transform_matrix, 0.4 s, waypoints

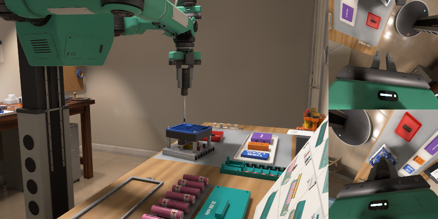R 485 125 240, 0 1 -100, 70 71 0, 29. L 415 341 442, 0 -1 -100, -96 -27 0, 18. Base. Camera 877 -852 309, -43 89 -15, 90 44 -1
right matrix: -0.714 0.700 -0.005 0.485 0.700 0.714 0.006 0.125 0.008 0.001 -1.000 0.240; gripper: 0.029
left matrix: 0.272 -0.962 -0.001 0.415 -0.962 -0.272 -0.009 0.341 0.008 0.004 -1.000 0.442; gripper: 0.018
base: 0.000 0.000 0.000

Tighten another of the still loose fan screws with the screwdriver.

right matrix: -0.643 0.765 -0.013 0.485 0.765 0.643 0.002 0.125 0.010 -0.009 -1.000 0.238; gripper: 0.000
left matrix: 0.272 -0.962 -0.002 0.415 -0.962 -0.272 -0.009 0.341 0.008 0.004 -1.000 0.442
